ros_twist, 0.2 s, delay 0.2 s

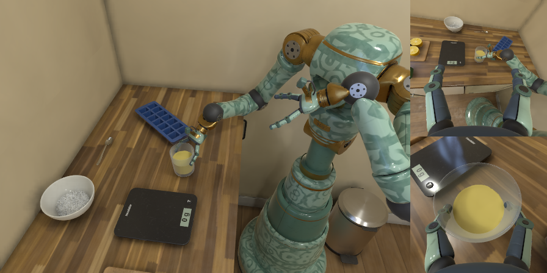R 447 -239 73, 76 8 -64, 10 -100 0, 69, tips 0 -41 98, 0 39 98. L 340 5 363, 46 -71 -53, -78 -61 14, 83, tips 0 50 96, 0 -49 97. Camera 778 318 757, -44 -59 -68, -80 60 0

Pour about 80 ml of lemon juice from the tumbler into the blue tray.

right_twist: {linear: {x: -0.056, y: -0.138, z: 0.095}, angular: {x: 0.18, y: 0.03, z: -0.36}}
right_gripper: {position: 0.054}
right_thumb: {thumb_x: 0.000, thumb_y: 0.000, thumb_z: 0.000}
right_index: {index_x: 0.000, index_y: 0.000, index_z: 0.000}
left_twist: {linear: {x: -0.002, y: 0.001, z: 0.000}, angular: {x: 0.00, y: 0.00, z: 0.00}}
left_gripper: {position: 0.083}
left_thumb: {thumb_x: 0.000, thumb_y: 0.000, thumb_z: 0.000}
left_index: {index_x: 0.000, index_y: 0.000, index_z: 0.000}
